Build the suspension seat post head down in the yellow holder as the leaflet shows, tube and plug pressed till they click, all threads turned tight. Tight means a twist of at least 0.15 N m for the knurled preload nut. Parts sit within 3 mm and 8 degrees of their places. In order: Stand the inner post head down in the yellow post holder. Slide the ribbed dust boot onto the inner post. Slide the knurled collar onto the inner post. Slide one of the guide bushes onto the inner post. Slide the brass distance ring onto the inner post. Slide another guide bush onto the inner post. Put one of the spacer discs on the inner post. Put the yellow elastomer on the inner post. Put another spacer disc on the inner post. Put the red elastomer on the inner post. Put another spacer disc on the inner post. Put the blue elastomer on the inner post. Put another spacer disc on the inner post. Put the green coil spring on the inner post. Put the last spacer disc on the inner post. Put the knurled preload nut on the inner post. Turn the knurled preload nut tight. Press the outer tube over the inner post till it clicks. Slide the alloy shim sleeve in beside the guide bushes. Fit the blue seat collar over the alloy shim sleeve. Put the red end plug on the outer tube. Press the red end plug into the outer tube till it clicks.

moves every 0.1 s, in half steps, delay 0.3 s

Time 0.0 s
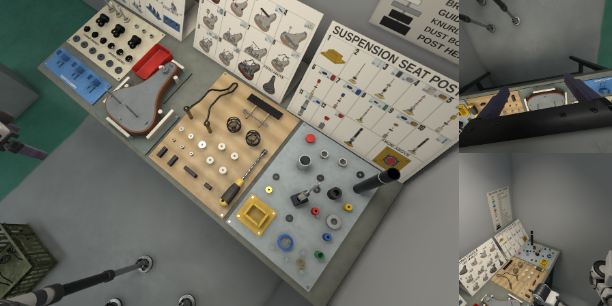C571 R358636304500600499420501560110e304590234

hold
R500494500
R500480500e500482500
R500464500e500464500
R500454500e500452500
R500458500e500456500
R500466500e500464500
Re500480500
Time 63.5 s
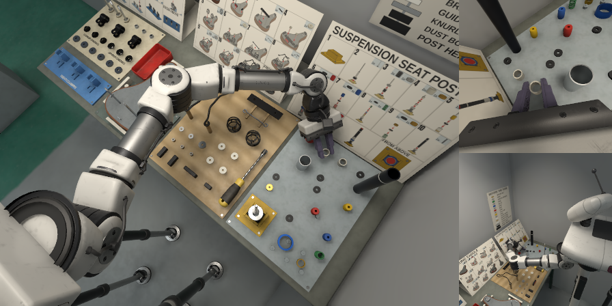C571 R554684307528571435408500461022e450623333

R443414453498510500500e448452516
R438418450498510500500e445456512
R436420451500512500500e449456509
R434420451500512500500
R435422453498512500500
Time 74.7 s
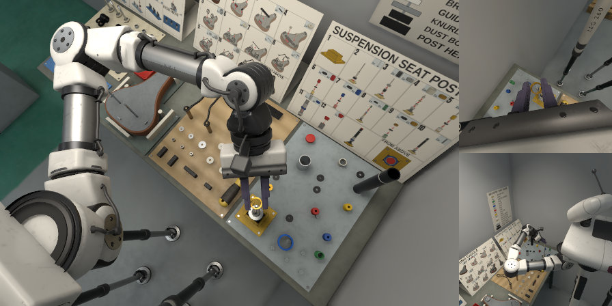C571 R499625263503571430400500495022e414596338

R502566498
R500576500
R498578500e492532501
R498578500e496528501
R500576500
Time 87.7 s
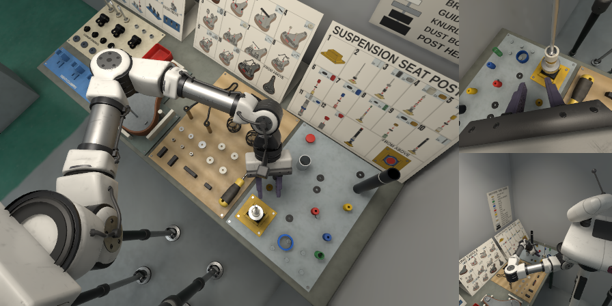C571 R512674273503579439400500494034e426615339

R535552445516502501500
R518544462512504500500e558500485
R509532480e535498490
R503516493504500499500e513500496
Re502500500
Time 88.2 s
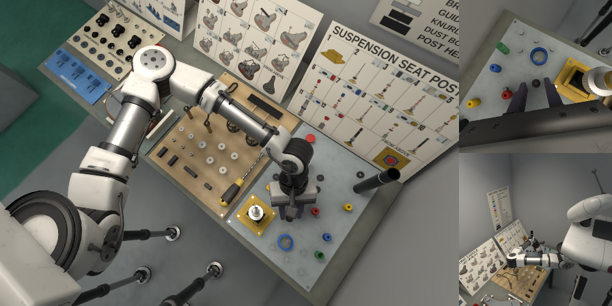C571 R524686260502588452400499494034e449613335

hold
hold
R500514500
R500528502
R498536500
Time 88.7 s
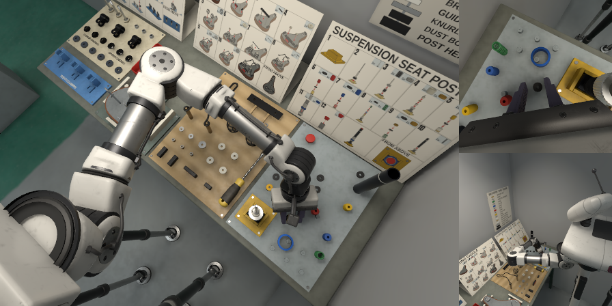C571 R524688259503588453400500494034e450613335

R500532500
R500520500
hold
hold
R500500500500500500466
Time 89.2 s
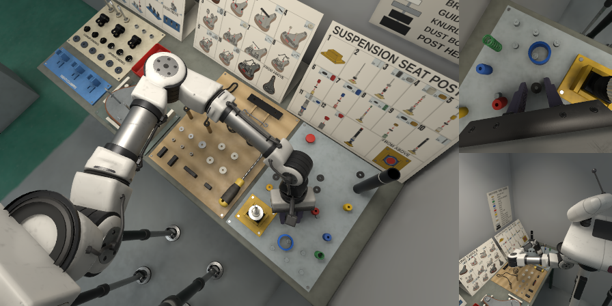C571 R524695259502588453400500494034e451617334

hold
hold
hold
hold
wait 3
R500488500
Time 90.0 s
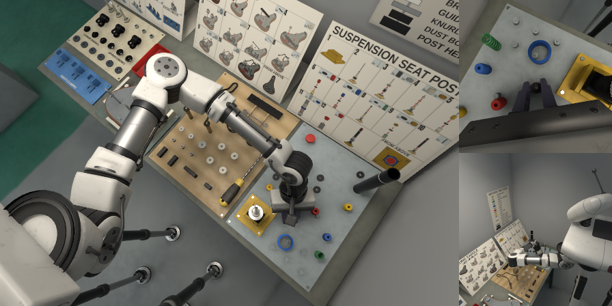C571 R524695259502588453400500494021e451617334

R498474502
R491450506500502500500e485466509
R482432511500504500500e477456510
R473414519500504500500e462450513
R468406526500504500500
R465402533500504500500
R466402535e445454508
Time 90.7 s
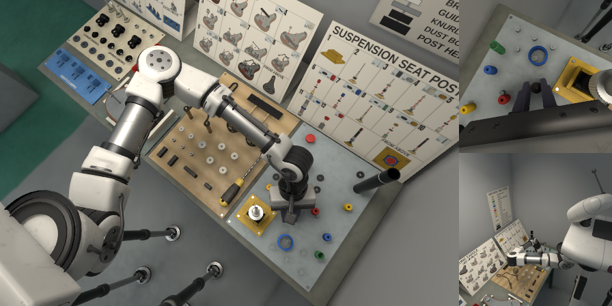C571 R522684261502588453400500496021e446609336

R466404539e444450504
R465406541498498502500e438454503
R464404539498496502500e435458502
R463404531498494500500e436460497
R459404511500494500500e446454492
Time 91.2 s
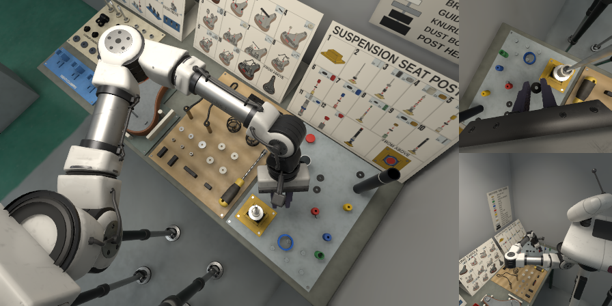C571 R513660270502589454400501497021e431597338

R458406493
R461416477
R467432465498504502500
R478452467
R487472474
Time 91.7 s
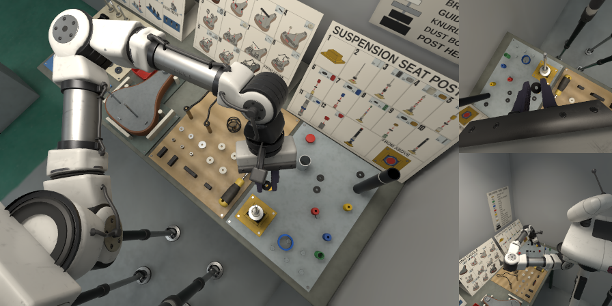C571 R503635273504589454400501493021e418586336

R494488487
hold
R500500500
hold
R502500498
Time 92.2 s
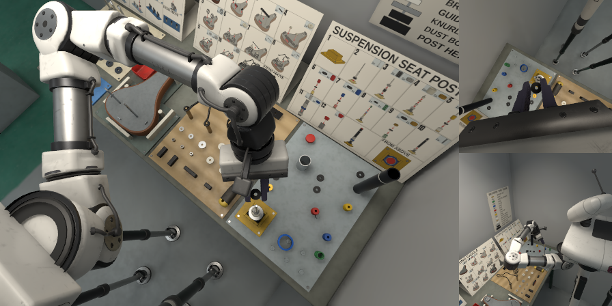C571 R499626267502588453400500495021e417583336

R502500487
R502500477
R501500473
R500502476
R501504486
R501506496e502496500
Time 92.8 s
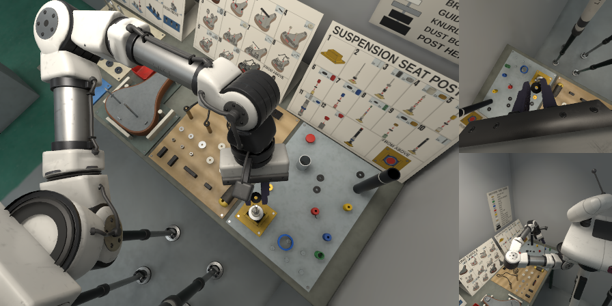C571 R499626264502588453400500495021e420582335

R500510500e498498500
R500516500e498506502
R500530500e500510502
R500542500
R500560500
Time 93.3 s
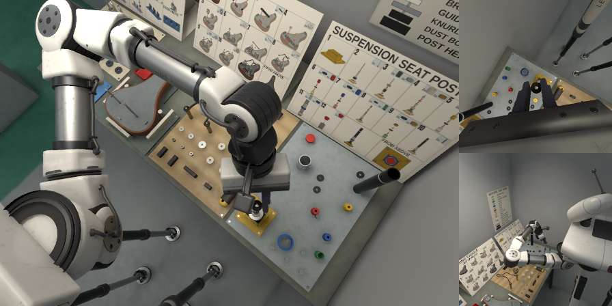C571 R499628262502588453400500495021e421582335

R500574500
R500582500
R500584500
R500582500e509526504
R500574500
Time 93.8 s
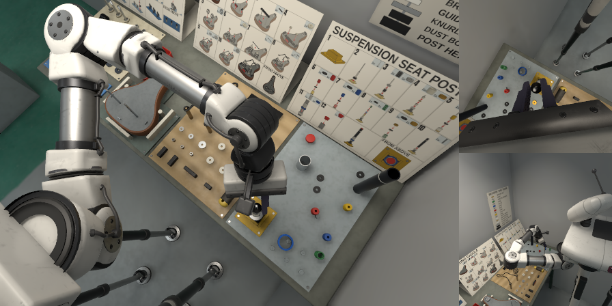C571 R499642262502588453400500495021e422588337

R500556500
R498538500
R498518500
R500506500
hold
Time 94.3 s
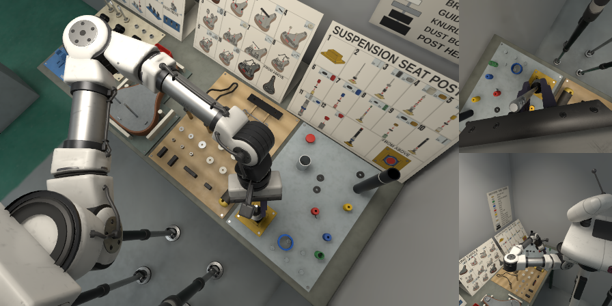C571 R499660262502588453400500495021e423595338

hold
R500500500500500500514
hold
hold
hold
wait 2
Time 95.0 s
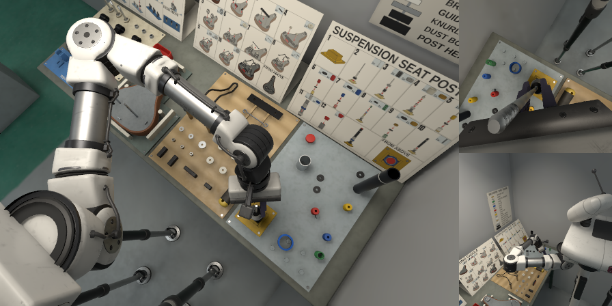C571 R499662262502588453400500495024e423595338

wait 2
R501500514
R502500532
R512500555498496500500
R525500569498492500500
R550500564496486499500e502508500
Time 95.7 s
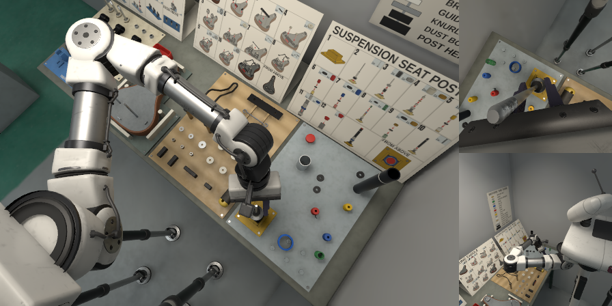C571 R499662264502588453400500495035e422596338

R574504548496480499500
R598514525494472499500
R611524508489468498500
R615536497489464496500
R614546491491464496500e570532495
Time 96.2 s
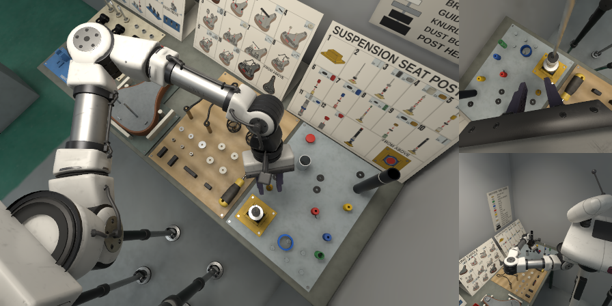C571 R514663278510586451402500480035e425599339

R611550484491464496500e575528490
R610552480493466495500
R607552474495468495500
R606548471495470495500
R598544466495472495500e577514474
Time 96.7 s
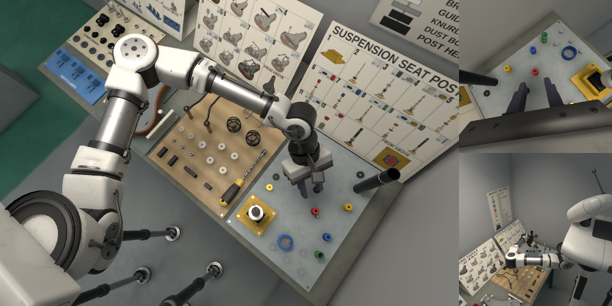C571 R542674275527582449412499452035e444608337

R588538468497474496500e574508470
R562530474499480496500e557502476
R540522483499486496500e536502483
R517512493e513506494
R506502497e506504497
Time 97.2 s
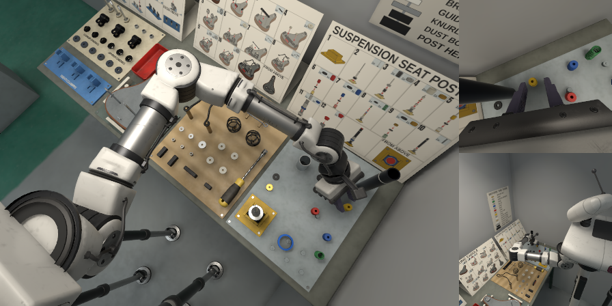C571 R565684268540579454425499434035e462612330

hold
hold
R500514500
R500528502
R500536502
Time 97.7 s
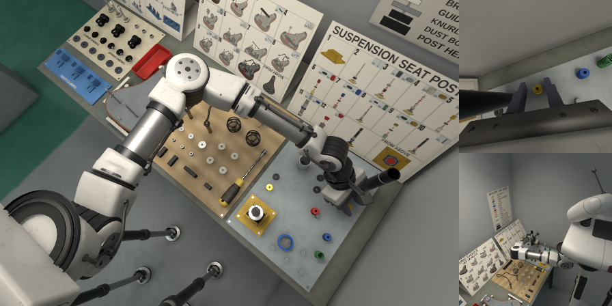C571 R567686267542579455427500432035e464613329

R500532500
R500520498
hold
R500502500
R500502500500500500465
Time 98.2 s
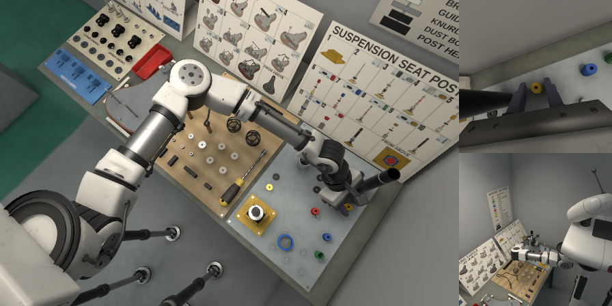C571 R567693267542579455427500432035e465618329

hold
R500500500
hold
hold
hold
hold
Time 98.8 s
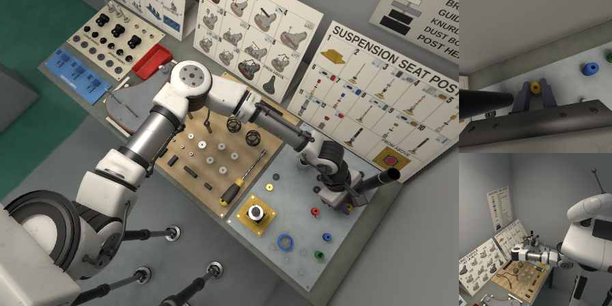C571 R567693267542579455427500432020e465618329

hold
R498488500
R496476499e497480505
R479464498500506500500e484474511
R459458497500510500500
R437446501500516500500
R423438502500520502500
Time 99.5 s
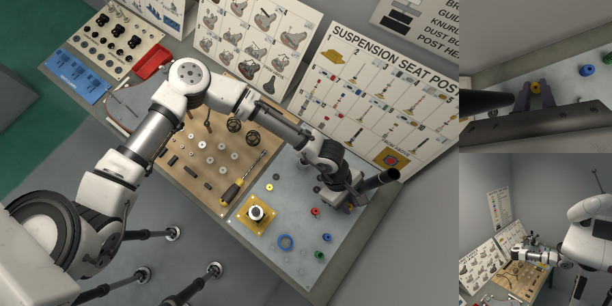C571 R566689267542579455426500433019e463615330

R416432507500522502500
R415430511500522502500e427470523
R415428515498524500500e426472519
R418426517498524500500
R420424521498526500500
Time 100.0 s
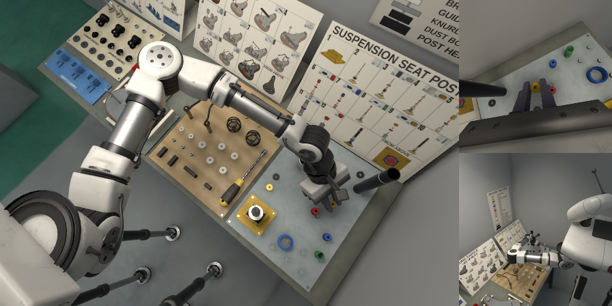C571 R547673268534579449416501445019e447608336

R421424522500528502500
R423422522500528502500
R424420520500528502500
R425418514498526500500
R426416507498526500500e455470496
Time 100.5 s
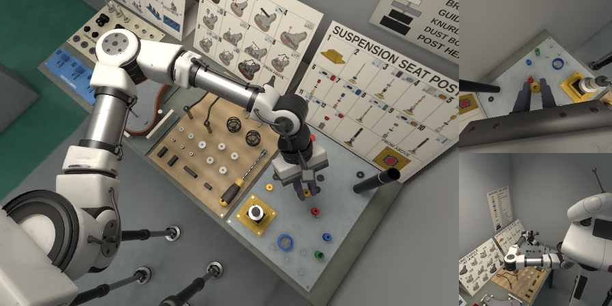C571 R527654273522579443406501465019e430602339

R426418495500526502500e460466495
R426420485500524502500e464470494
R432428474498520502500
R444440470498516500500
R460460471498512500500
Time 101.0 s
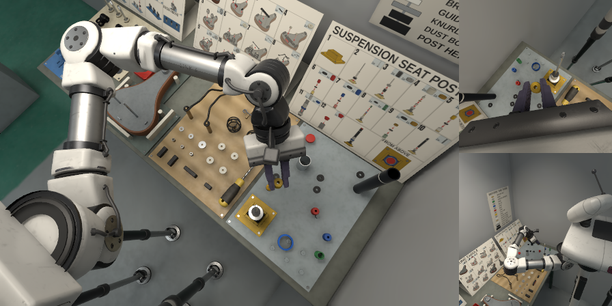C571 R508633274509579440401500486019e418595338

R477476476498508500500
R489488486
hold
hold
hold
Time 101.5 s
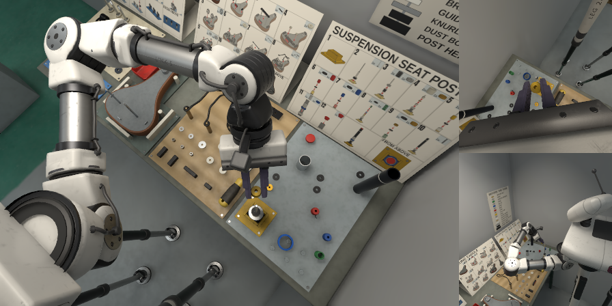C571 R499624268503579438400500495019e415593337

R502500487
R502500475
R503502471
R502502475
R501504486
R501506494
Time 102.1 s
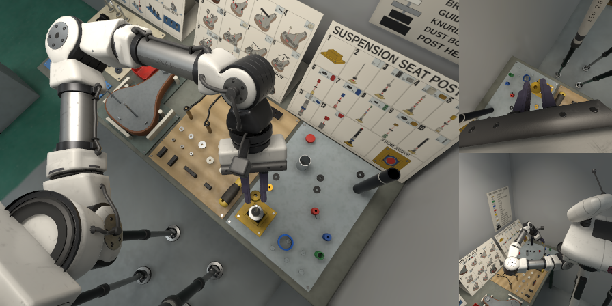C571 R499624265503579438400500495019e416592337

R500510500
R500516500
R500528500
R500542500e498508500
R500560500e494520503
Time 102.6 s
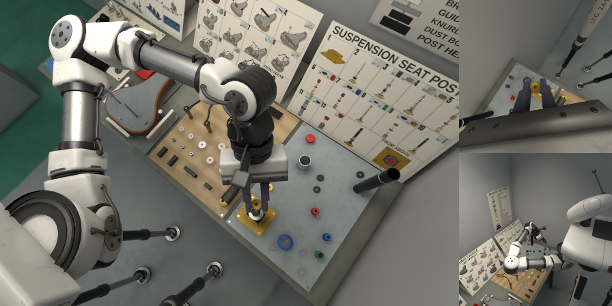C571 R499625262503579438400500495019e417593338

R500574500502500500500e500526502
R500582500e499536504
R500582500e497534505
R498580500e496534503
R498576500e498532502
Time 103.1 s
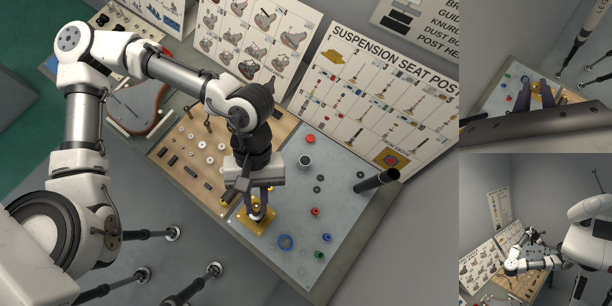C571 R499640262503579438400500495019e417599338

R500558502e504526499
R500536500e502514502
R500518500e500506500
R500504500
hold
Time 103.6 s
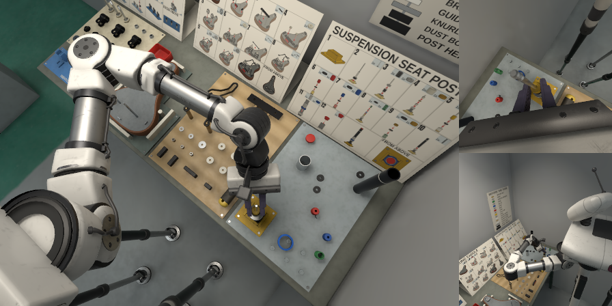C571 R499658262503579439400500495019e417606339

hold
R500502500500500500516
hold
hold
hold
hold
